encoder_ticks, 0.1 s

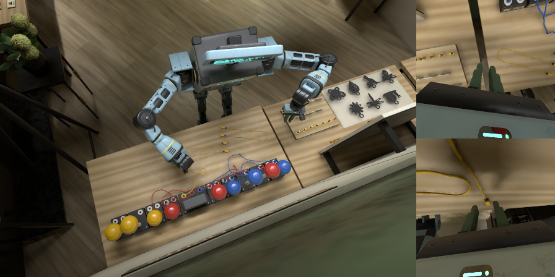R joints 126 49 -129 94 106 -97 13, 396 -395 847, -58 -27 -77, 43 -91 0, 34. L joints 128 72 -90 130 93 -88 42, 413 301 1003, 19 -5 -98, -29 -96 0, 16. Torso joints 410. Base. Camera 832 -354 2208, -33 13 -94, 26 97 5
3487,2609,584,3117,3248,941,2200,34,3504,2864,1029,3531,3101,1045,2527,16,410,0,0,2048

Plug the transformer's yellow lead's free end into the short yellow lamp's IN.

3484,2648,580,3180,3194,944,2190,28,3524,2863,1008,3531,3104,1050,2527,16,409,0,0,2048
